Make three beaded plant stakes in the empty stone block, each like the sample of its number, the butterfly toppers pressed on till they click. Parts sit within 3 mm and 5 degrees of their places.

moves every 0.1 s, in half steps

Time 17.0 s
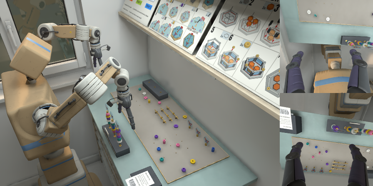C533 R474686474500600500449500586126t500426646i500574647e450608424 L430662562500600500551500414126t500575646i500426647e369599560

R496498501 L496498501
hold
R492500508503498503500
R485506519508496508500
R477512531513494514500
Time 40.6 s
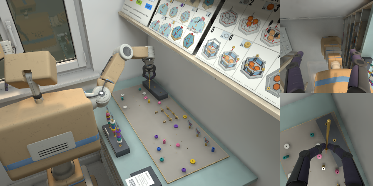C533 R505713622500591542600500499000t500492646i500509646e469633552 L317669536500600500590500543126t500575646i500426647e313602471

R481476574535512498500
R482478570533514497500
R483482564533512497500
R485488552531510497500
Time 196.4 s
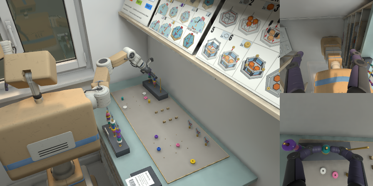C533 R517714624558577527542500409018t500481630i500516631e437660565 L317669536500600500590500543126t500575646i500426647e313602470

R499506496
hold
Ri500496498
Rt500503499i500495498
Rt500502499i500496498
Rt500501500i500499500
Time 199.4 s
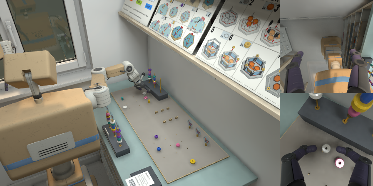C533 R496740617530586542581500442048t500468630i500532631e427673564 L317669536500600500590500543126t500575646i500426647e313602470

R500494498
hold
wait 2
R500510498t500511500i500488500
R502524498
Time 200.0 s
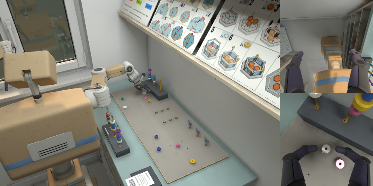C533 R496742617530586542581500442037t500473631i500527631e428674564 L317669536500600500590500543126t500575646i500426647e313602470

R502530498t500507500i500489500
R498526498t500502500
R498514498t500501500
R499502496
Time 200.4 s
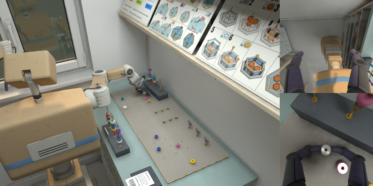C533 R497747618530586542581500442025t500478630i500520630e428678563 L317669536500600500590500543126t500575646i500426647e313602470

Rt500503500
Rt500501499i500495498
Rt500505497i500489495
Rt500508495i500484492
Ri500486493
Rt500509497i500486494
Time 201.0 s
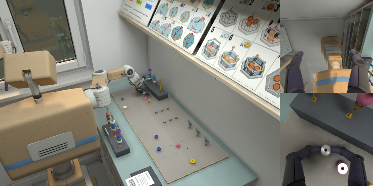C533 R497747618530586542581501442021t500479629i500517629e428678563 L317669536500600500590500543126t500575646i500426647e313602470

R497496495t500507498i500488495
R497480495
R499462496498502500500t500505498i500490496
R503442496500506500500t500503499i500494498
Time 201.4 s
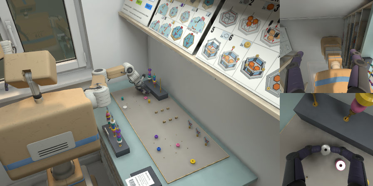C533 R497742617530586541581500441021t500479630i500517630e428675564 L317669536500600500590500543126t500575646i500426647e313602470

R507428495500510500500t500501499i500498499
R511416494500514500500
R514408492500516500500t500501499i500498499
R515402492500520500500t500502500i500497500
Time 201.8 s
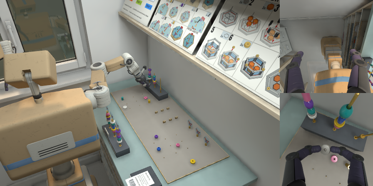C533 R499724616534586538574500433021t500479630i500517630e428665564 L317669536500600500590500543126t500575646i500426647e313602470

R517402495500520500500i500498500
R523408498500520498500
R526418502498518498500t500501499e529434495
R531438511498514500500e540438493
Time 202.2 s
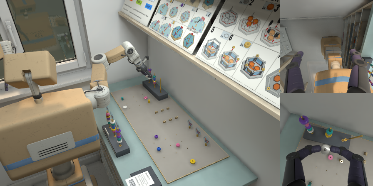C533 R505706617540586532564500423021t500479630i500517630e432652564 L317669536500600500590500543126t500575646i500426647e313602470

R532458516500512500500i500499500e549460496
R526478515e539484498
R517490509502504500500
R506496503
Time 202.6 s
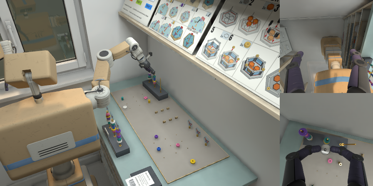C533 R510703620541586530560500420022t500479630i500517631e441646563 L317669536500600500590500543126t500575646i500426647e313602470

hold
hold
hold
hold
R515496505
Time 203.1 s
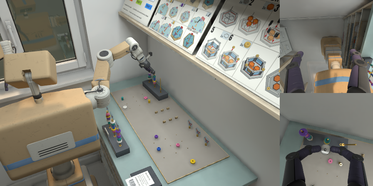C533 R510703620541586531560500420022t500479630i500517631e441646563 L317669536500600500590500543126t500575646i500426647e313602470

R531494511
R533496510
R525500506
R512504502
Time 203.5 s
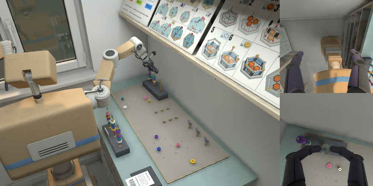C533 R516703623541586530560500420022t500479630i500517631e450645562 L317669536500600500590500543126t500575646i500426647e313602470

R502510498
R498516498
R498520498
R499520496
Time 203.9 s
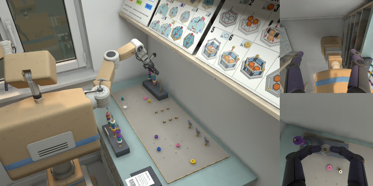C533 R517706624541586531560500420022t500479630i500517631e450648563 L316669536500600500590500543126t500575646i500426647e313602470

R499516496
hold
hold
R499496496
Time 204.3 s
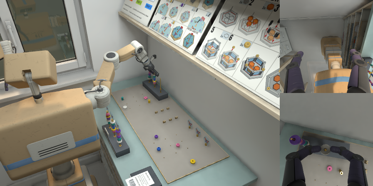C533 R517709624541586531560500420022t500479630i500517631e450649564 L317669536500600500590500543126t500575646i500426647e313602470

hold
hold
hold
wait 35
R499498496t500501500i500499500
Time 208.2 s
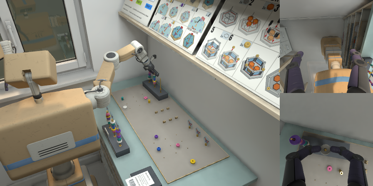C533 R517709624541586531560500420022t500479630i500517631e450649564 L317669536500600500590500543126t500575646i500426647e313602470

Rt500499500i500501500
Rt500496500i500504500
Rt500494500i500507500
Rt500492500i500510500
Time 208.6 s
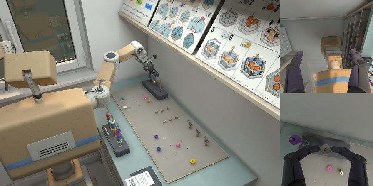C533 R517710624541586531560500420031t500474630i500522631e450649564 L317669536500600500590500543126t500575646i500426647e313602470

Rt500497500i500507500
hold
hold
hold
R495494495
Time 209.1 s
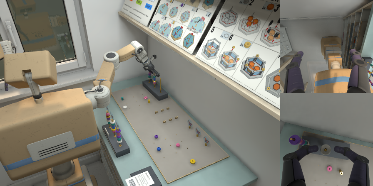C533 R517710624541586531560500420038t500472630i500527631e450649564 L317669536500600500590500543126t500575646i500426647e313602470

R484486485
R470478475
R453478468500504500500
R441486464500510500500
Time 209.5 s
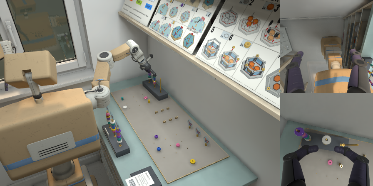C533 R509706619542586531558501419038t500472630i500527631e440648564 L317669536500600500590500543126t500575646i500426647e313602470

R429502462498520500500
R423520465498528500500
R418532468498532500500
R418538470498534500500
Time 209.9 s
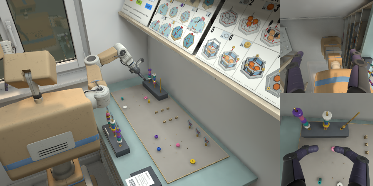C533 R493712612547586521540500408038t500472630i500527631e422653562 L317669536500600500590500543126t500575646i500426647e313602470

R418542470500536500500
R420542470500536500500
R420540470498536500500
R422540472498534502500
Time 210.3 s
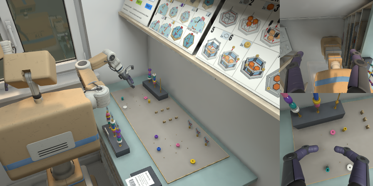C533 R475721606551585507515500401038t500472630i500527631e408658557 L317669536500600500590500543126t500575646i500426647e313602470

R423540475500534502500
R429540476500532500500
R437540477500530500500
R449540479500528500500
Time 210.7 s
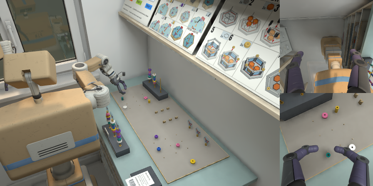C533 R460731601552585495491500400038t500472630i500527631e403660554 L317669536500600500590500543126t500575646i500426647e313602470

R464538486500524500500
R477536490500518502500
R489526492500512502500
R497516495502508500500
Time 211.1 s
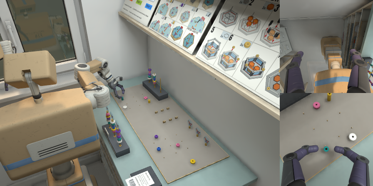C533 R456738600551585489479500402038t500472630i500527631e405662556 L317669536500600500590500543126t500575646i500426647e313602470

hold
hold
hold
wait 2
R499508496t500509500i500492500
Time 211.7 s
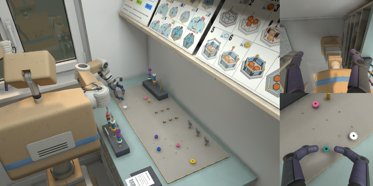C533 R456739600551586489478500403038t500472630i500527631e405662556 L317669536500600500590500543126t500575646i500426647e313602470

R499520494t500514500i500488500
R499524494i500488500
R499522496t500499499i500498498
R499516496500500500500t500500498i500495496
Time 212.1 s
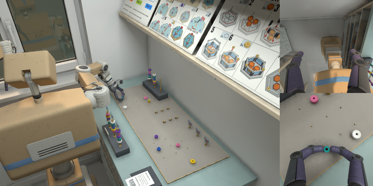C533 R456744599550586489478500402016t500484630i500516631e405666556 L317669536500600500590500543126t500575646i500426647e313602470

R501508496t500505496i500489493
Rt500509496i500487494
hold
Rt500508497i500489496
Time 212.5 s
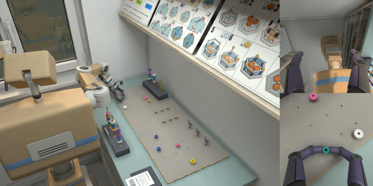C533 R456746599550586488478500403011t500485628i500513628e406666556 L317669536500600500590500543126t500575646i500426647e313602470

hold
Ri500488495
Rt500508496i500487494
R499496496
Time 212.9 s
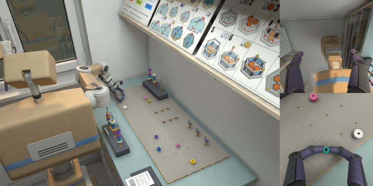C533 R456746599550586488478500403010t500486629i500513629e406666556 L317669536500600500590500543126t500575646i500426647e313602470

R503482496
R509464495500496500500
R525450494500488500500t500507497i500489494
R544446493500482500500
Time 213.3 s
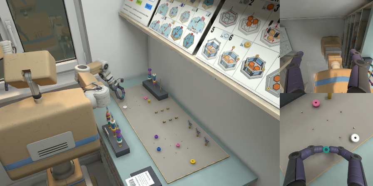C533 R458741599551586490480500402010t500486629i500513629e404664555 L317669536500600500590500543126t500575646i500426647e313602470

R561444490500474500500t500506497i500490495e491486492
R575444490500468500500t500506498i500491496
R581440489500466498500t500505498i500492496
R583442490500466498500
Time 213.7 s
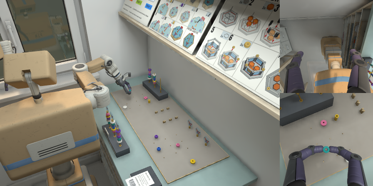C533 R474728598551586502504500400010t500486629i500513630e403661555 L317669536500600500590500543126t500575646i500426647e313602470

R585442490500464500500t500504498i500493496
R583442490500464500500
R583442490500464498500i500494497
R581442491500464498500t500503499
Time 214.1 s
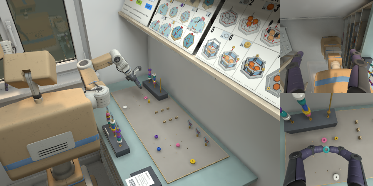C533 R492716597549586516530500405011t500486630i500513630e412657559 L317669536500600500590500543126t500575646i500426647e313602470

R578444493500466500500
R576450495500468500500
R573456500500468498500
R564462505500472498500e573454502
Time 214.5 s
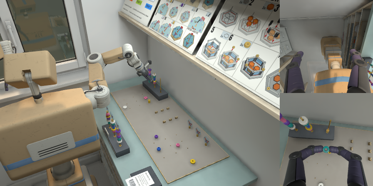C533 R509706597543586527553500415011t500485630i500513630e428649563 L317669536500600500590500543126t500575646i500426647e313602470

R557470510500476498500e568450495
R544480514500480500500
R530488513500486500500
R514496511502492498500
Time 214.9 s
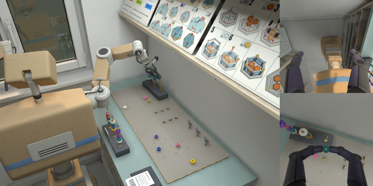C533 R519702600539586532564500423011t500485630i500513630e442641562 L317669536500600500590500543126t500575646i500426647e313602470

R505496505502496498500
hold
hold
hold
hold
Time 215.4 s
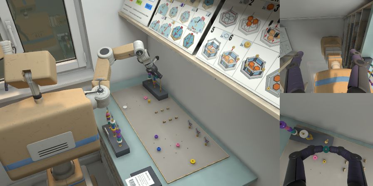C533 R520702601539586534566500425011t500485630i500513630e443641562 L317669536500600500590500543126t500575646i500426647e313602470

R513498506
R526498513
R526500513
R523502510
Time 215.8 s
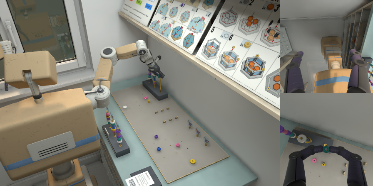C533 R525702604539586534566500425011t500485630i500513630e448641561 L317669536500600500590500543126t500575646i500426647e313602470

R511504504
R502510500
R498518498
R498524498
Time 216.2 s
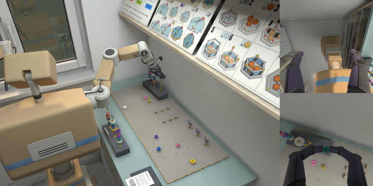C533 R526706605539586534566500425011t500485630i500513630e449643562 L316669536500600500590500543126t500575646i500426647e313602470

R500536498
R500550498
R500558500
R500556500
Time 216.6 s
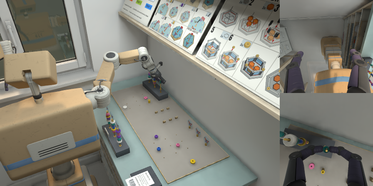C533 R527716605539586534566500425011t500485630i500513630e449650564 L317669536500600500590500543126t500575646i500426647e313602470

R498552500
R498542498
R498530498
R498516498
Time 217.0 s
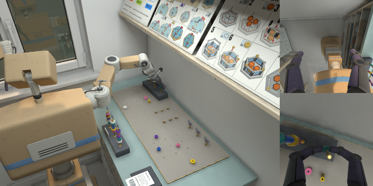C533 R527726606539586534566500425011t500485630i500513630e449657565 L317669536500600500590500543126t500575646i500426647e313602470

hold
hold
Rt500504498i500493496
R500498498
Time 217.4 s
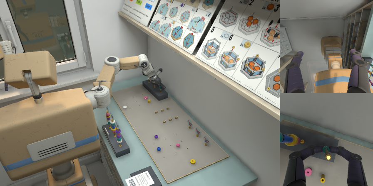C533 R527728606539586534566500425011t500485630i500513629e449657565 L317669536500600500590500543126t500575646i500426647e313602470

hold
Rt500505498i500492496e507478497
Ri500491495e509460493
Rt500506497e512452490
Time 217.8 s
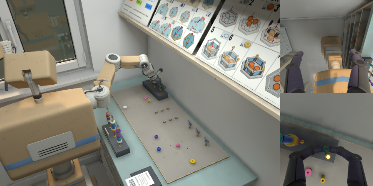C533 R527728606539586534566500425010t500485630i500513629e450653564 L317669536500600500590500543126t500575646i500426647e313602470

R499498496e518456489
Re512472492
hold
Ri500490495
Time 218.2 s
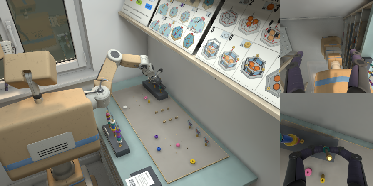C533 R527728606539586534566500425010t500486629i500513629e452646562 L317669536500600500590500543126t500575646i500426647e313602470

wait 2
Rt500503499i500495498
Rt500501500i500499500
Rt500498500i500502500
Rt500495500i500504500
R498498498t500489500i500511500
